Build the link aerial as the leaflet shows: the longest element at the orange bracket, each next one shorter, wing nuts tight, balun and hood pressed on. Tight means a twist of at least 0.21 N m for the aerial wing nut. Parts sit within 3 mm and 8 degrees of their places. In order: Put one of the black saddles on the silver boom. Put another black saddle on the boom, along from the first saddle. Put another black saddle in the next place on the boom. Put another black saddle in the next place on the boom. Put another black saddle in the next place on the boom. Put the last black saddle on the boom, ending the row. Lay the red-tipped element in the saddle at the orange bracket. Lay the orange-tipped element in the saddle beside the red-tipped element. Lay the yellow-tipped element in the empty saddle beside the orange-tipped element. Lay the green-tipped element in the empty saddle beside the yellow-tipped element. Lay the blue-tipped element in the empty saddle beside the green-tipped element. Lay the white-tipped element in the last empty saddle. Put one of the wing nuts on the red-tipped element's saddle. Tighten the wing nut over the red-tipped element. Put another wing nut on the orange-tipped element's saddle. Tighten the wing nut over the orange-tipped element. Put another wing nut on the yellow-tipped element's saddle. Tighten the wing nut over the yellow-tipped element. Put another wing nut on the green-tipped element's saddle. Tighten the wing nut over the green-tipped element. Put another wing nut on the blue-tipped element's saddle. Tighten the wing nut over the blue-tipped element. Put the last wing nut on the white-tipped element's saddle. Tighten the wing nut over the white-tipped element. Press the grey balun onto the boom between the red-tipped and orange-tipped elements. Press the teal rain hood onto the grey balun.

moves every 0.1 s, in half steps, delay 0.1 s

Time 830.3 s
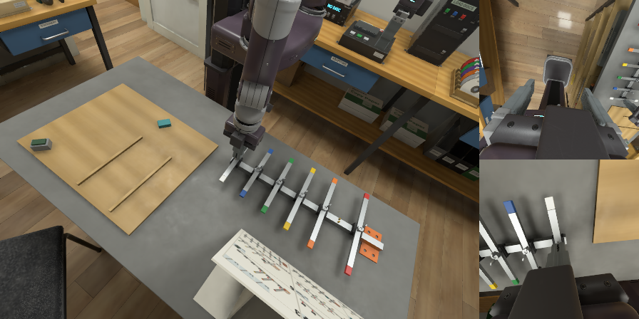C555 R521637351500600500412500548002e522511365 L619572422500600501445501416094e591481476

R491504507
R493504509
R497502510
R499504510
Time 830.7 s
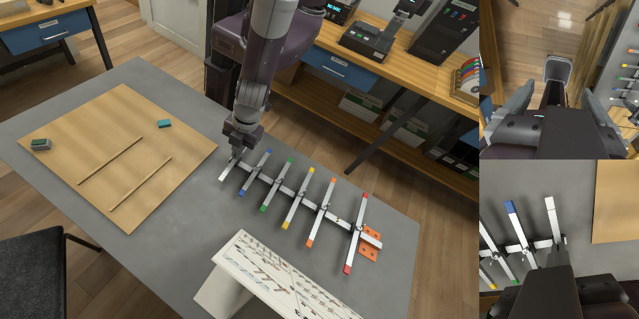C555 R520637352500600500412500548002e522511366 L619572422500600501445501416094e591481476

R499504510
R501504512
R503502512
R505504512
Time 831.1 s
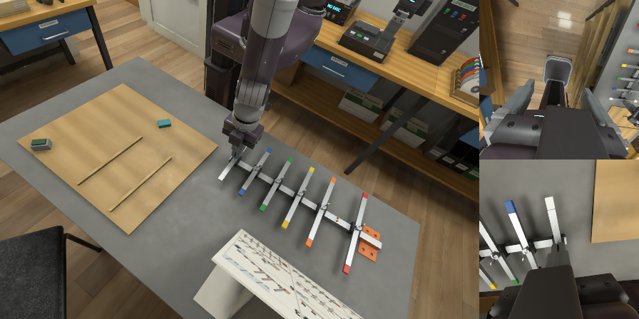C555 R520637352500600500412500548002e522510366 L619572422500600501445501416094e591481476

R505504508
R506502504
R506502500500502500500
R506504499500504500500
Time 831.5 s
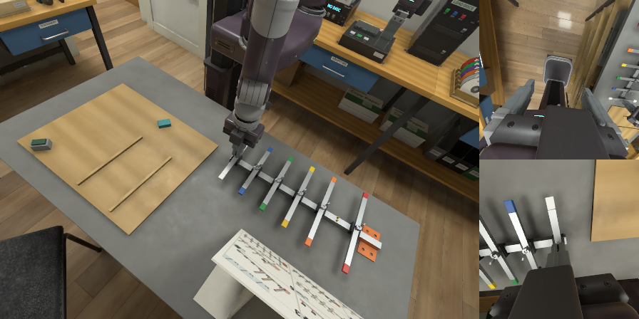C555 R520637353500600500412500548002e522510366 L619572422500600501445501416094e591481476

R504504496
R504502496500498500500
R504502494500494500500
R504504494
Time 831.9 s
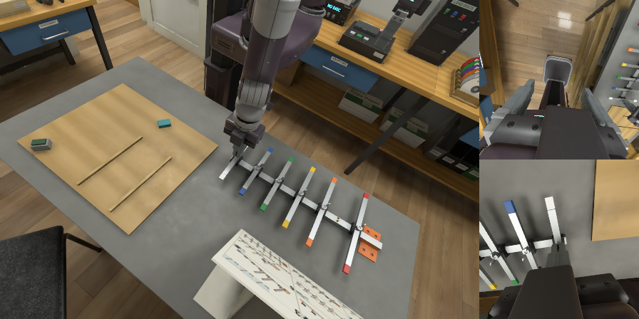C555 R521637353500600500412500548002e523511366 L619572422500600500445501416094e591481476

R500502494498500500500
R498502498498506500500
hold
R498504500500500500500
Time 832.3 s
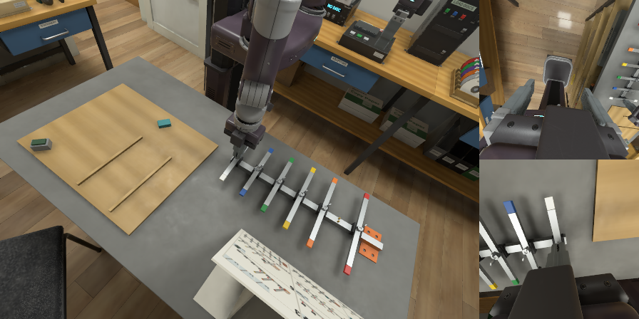C555 R521637352500600500413500549002e523511365 L619572422500600500445501416094e591481476

R496504500500494500500
R496502502
R494502501
R494504503500504500500
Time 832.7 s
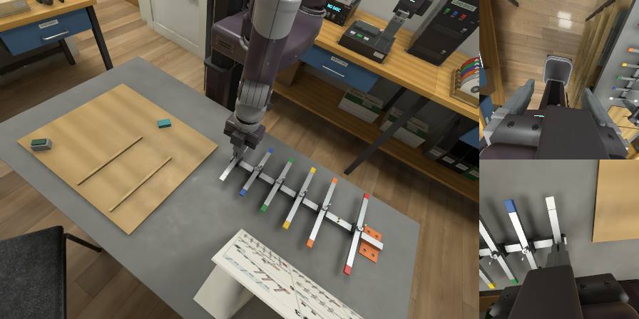C555 R521637352500600500412500547002e523511365 L619572422500600501445501416094e591481476

R496504504500508500500
R498504506500502500500
R499502508500494500500
R499504508500494500500
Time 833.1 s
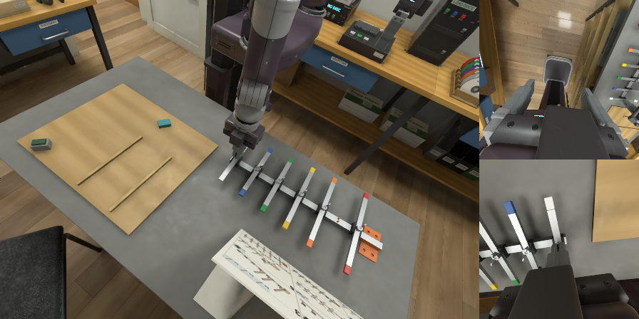C555 R520637352500600500413500549002e522511366 L619572422500600501445501416094e591481476

R499504510
R501504510500504500500
R501502510500506500500
R503502508
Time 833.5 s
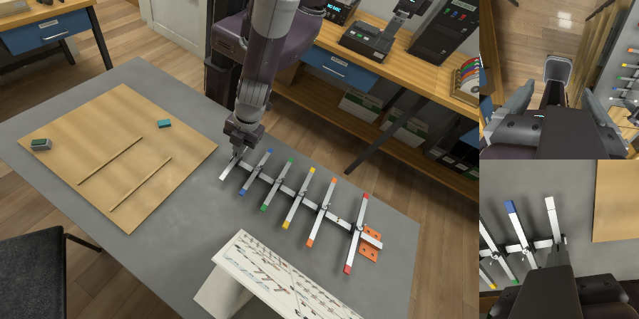C555 R520637352500600499413501549002e522510366 L619572422500600501445501416094e591481476

R502504504502498500500
R502504502502492500500
R502502502
R502502500500502500500
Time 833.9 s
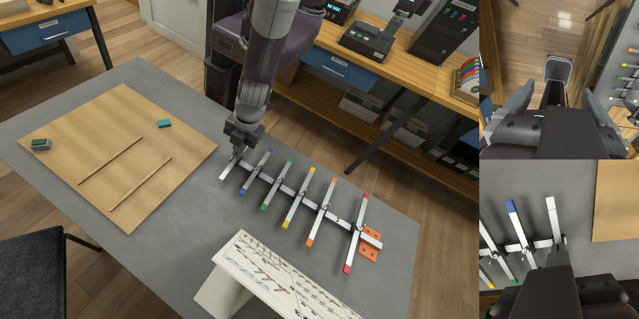C555 R520637353500600500412500547002e522510366 L619572422500600500445501416094e591481476

R502502500500508500500
R500504498
R500504498500498500500
R500502498498494500500
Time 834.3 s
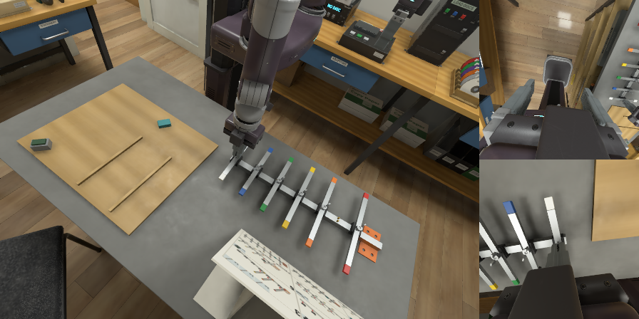C555 R520637353500600500413500550002e522511365 L619572422500600500445501416094e591481476

R500502498500494500500
R498502500500500500500
R500504500498506500500
R500504500500506500500
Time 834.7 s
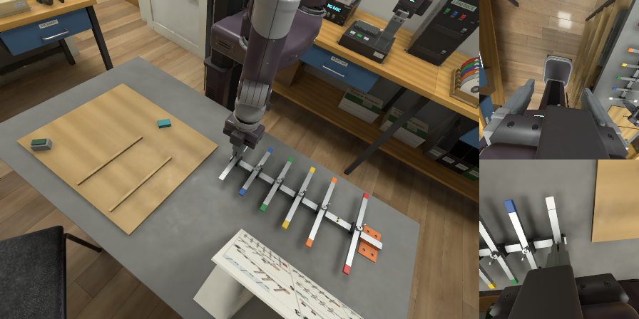C555 R520637352500600500412500548002e522511365 L619572422500600501445501416094e591481476

R502502502500500500500
R502502502498494500500
R504504502500494500500
hold
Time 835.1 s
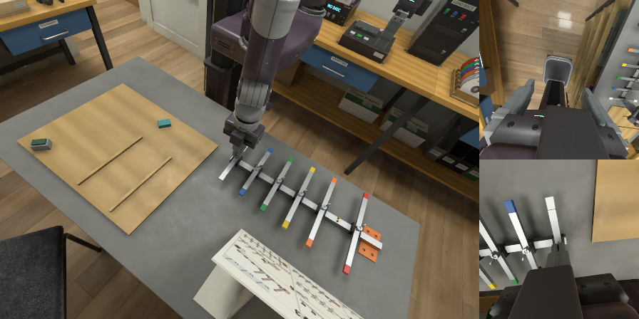C555 R520637352500600500412500547002e522510366 L619572422500600501445501416094e591481476

R506502502500504500500
R508502501500508500500
R506502500500504500500
R504504498500496500500
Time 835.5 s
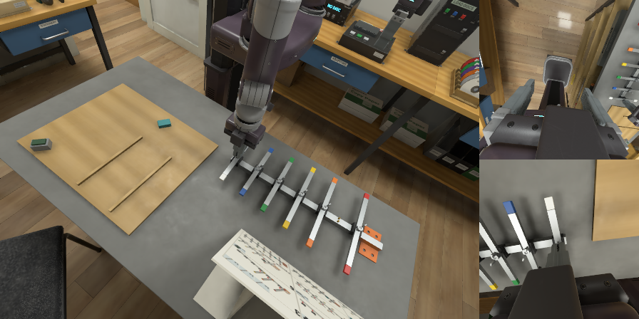C555 R521637352500600500413500550002e523510365 L619572422500600500445501416094e591481476

R502504498500492500500
R500502498
R500502496498504500500
R499504494498508500500
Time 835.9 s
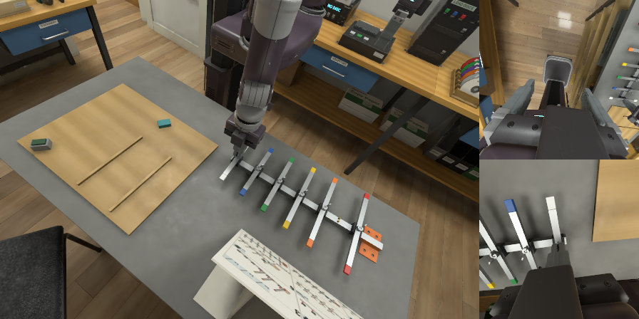C555 R521637352500600500412500547002e523511365 L619572422500600500445501416094e591481476

R497502494
R496502496498498500500
R494502498500492500500
R494504500
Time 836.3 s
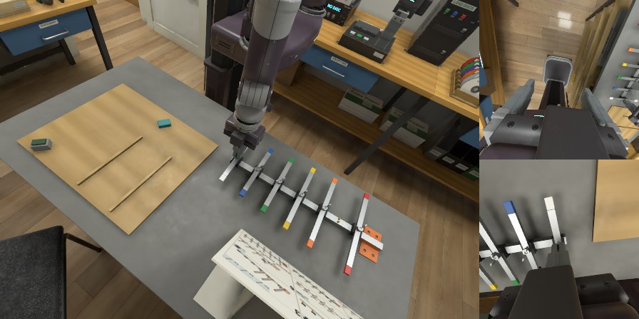C555 R521637352500600500412500548002e523511365 L619572422500600500445501416094e591481476

R496504504500502500500
R495504508500508500500
R495502510
R495502512500500500500
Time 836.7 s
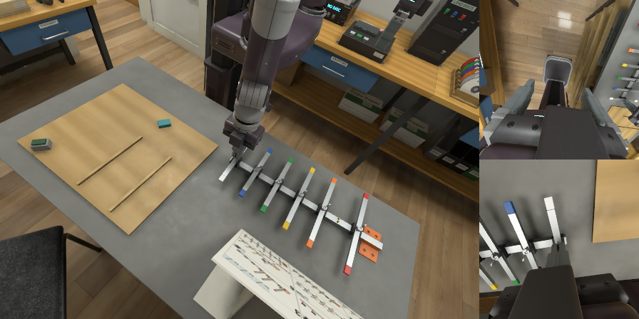C555 R520637352500600500413500549002e522511365 L619572422500600501445501416094e591481476

R497504512500494500500
R501504510500492500500
R503504510500498500500
R503504512502506500500
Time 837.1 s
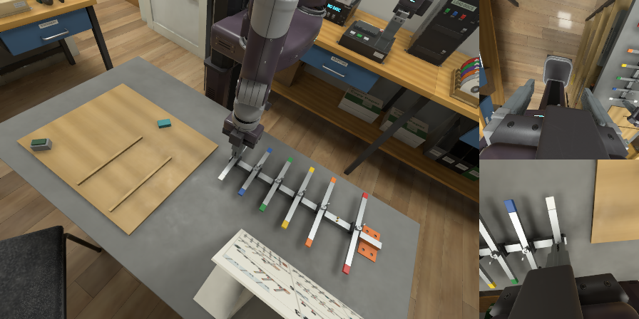C555 R520637352500600499412500547002e522510366 L619572422500600501445501416094e591481476

R505502512502508500500
R505502506500502500500
R506502502500494500500
R506504500500492500500
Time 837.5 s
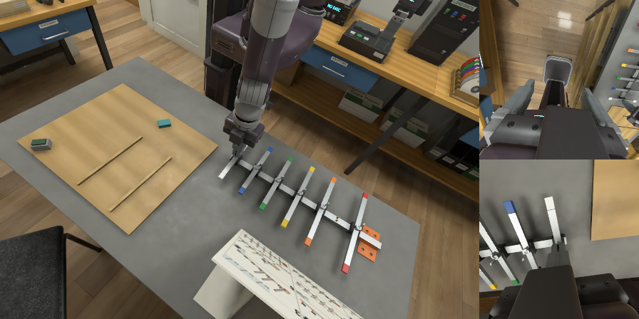C555 R520637353500600500413500549002e522510366 L619572422500600501445501416094e591481476

R506504499500498500500
R508502497500504500500
R508502495500506500500
R506502495
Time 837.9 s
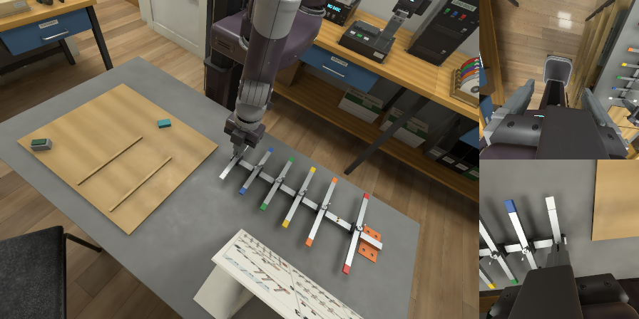C555 R521637353500600500413500549002e523510365 L619572422500600500445501416094e591481476

R502502496498498500500
R500502496498494500500
R500502494
R499502494500502500500
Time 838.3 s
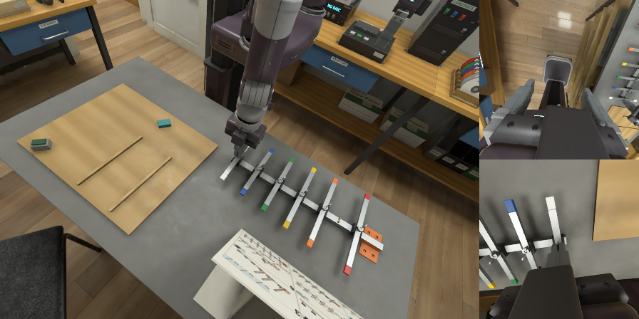C555 R521637353500600500412500547002e523510365 L619572422500600500445501416094e591481476

R499504494500506500500
R498504496
hold
hold
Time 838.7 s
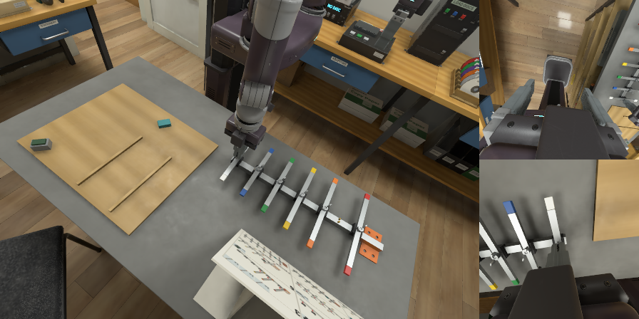C555 R521637352500600500413500549002e523511365 L619572422500600500445500416094e591481476

R498502496498542500500
R498502496498588500500e500500498
R500502498500606500500e502502502
R500500498500608500500
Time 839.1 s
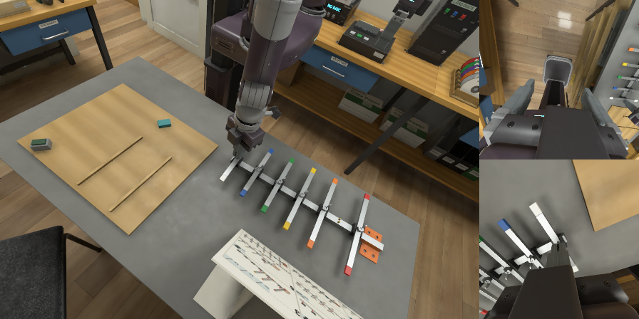C555 R521637352500600500441500581002e523510365 L619572422500600501445501416094e591482476

R500500498498610500500e500502502 Le500500500
R502500500498610500500
R502498500498610500500
R502498500498606498500
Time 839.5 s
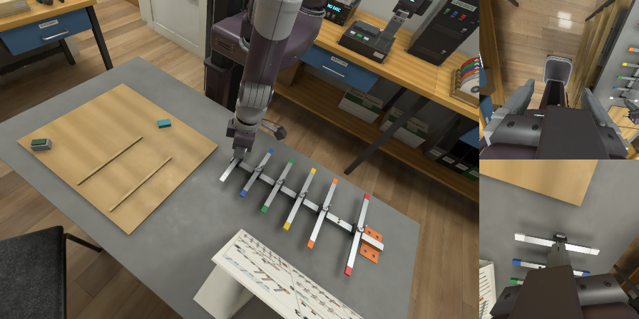C555 R521637352500600500519500598002e523511365 L619572422500600500445501416094e590482476

R502498500498608498500e500500506 Le500498500
R502496500498610500500e501500506
R502496500498608500500
R502496502498600498536
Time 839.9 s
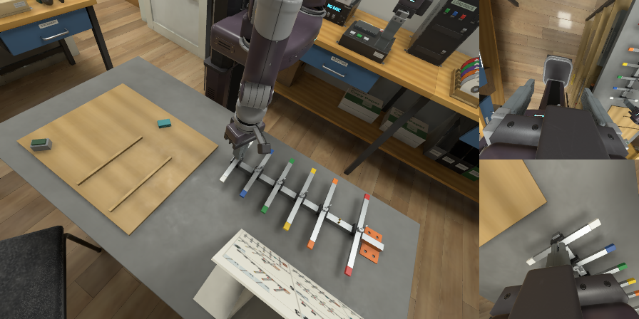C555 R521637351500600500585500553002e523511365 L619572422500600501445501416094e591482476

R500496502498562500500e500496504
R500496502500520500500
hold
R500498504500492500500
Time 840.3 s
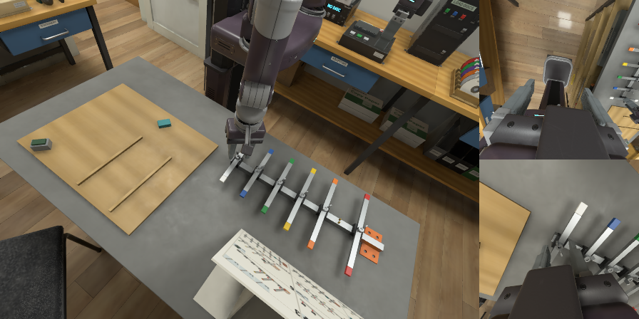C555 R521636351500600500599500517038e523510366 L619572422500600501445501416094e590482476

R500500504500454500500
R502500502500414500500
R502498502500396500500
R500498502498392500500
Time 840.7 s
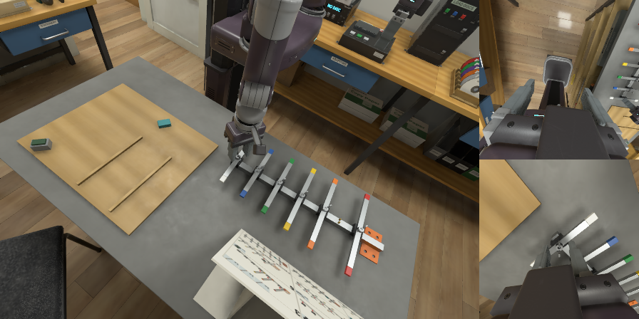C555 R521637351500600500582500557038e523510365 L619572422500600501445501416094e590482476

R500498502498392500500
R500498502500392502500
R500498502500392502500
R500498502500394500500
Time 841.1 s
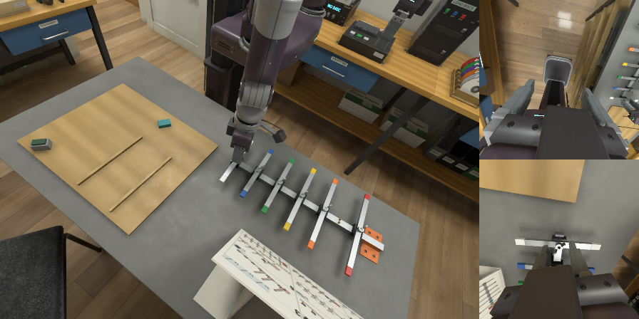C555 R521636351500600500513500599038e523510366 L619572422500600501445501416094e590482476

R500498502500394500500e498500498 Le500498500
R500500502500392500500
R500498502500392500500
R500498504500392502500
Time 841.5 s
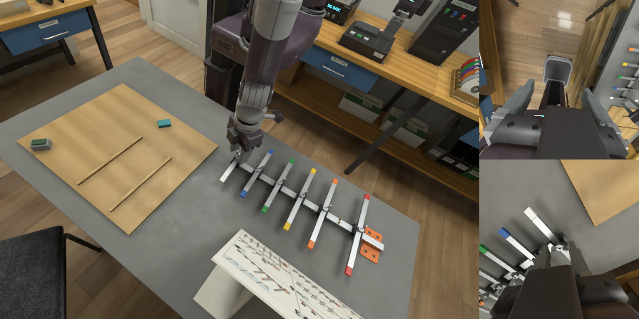C555 R521637351500600500437500578038e523510365 L619572422500600501445501416094e591481476

R500498504500394502500e501502508 Le500498500
R500498502500394500500e501504510
R500498502500394500500
R500498502500394500500
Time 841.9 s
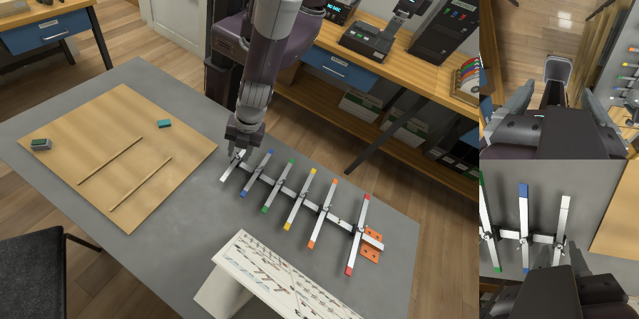C555 R521637351500600500400500508038e523510366 L619572422500600501445501416094e591481476

R500500502500392502500
R500500502500392502500
R502498502500394500500e500498494
R500498502500394500500
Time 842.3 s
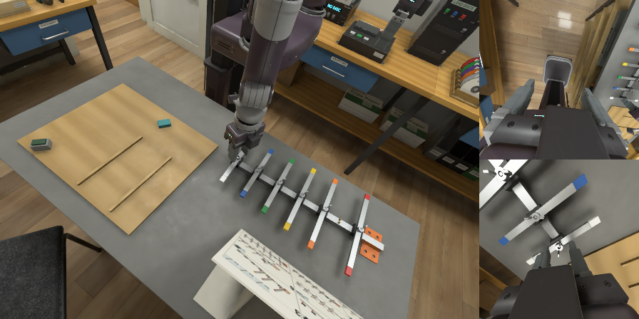C555 R521637351500600500426500432038e523510365 L619572422500600501445501416094e591482476

R500498502500392502500
R500498502500392502500e500500496
R500498502500392500500
R500498502500392500500e497496488
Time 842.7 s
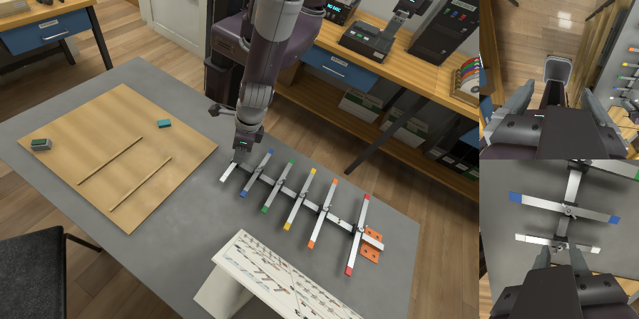C555 R521637351500600500499500400038e523510364 L619572422500600501445501416094e591482476

R500498502500392500500
R500498502500394500500
R500498502500394500500
R500498502500400500500
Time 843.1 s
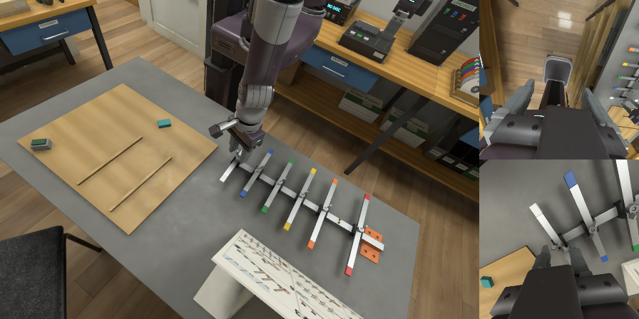C555 R521637351500600500573500431038e523510360 L619572422500600501445501416094e591481476

R500498502500440500500
R500498502498480500500
hold
R500498502500502500462
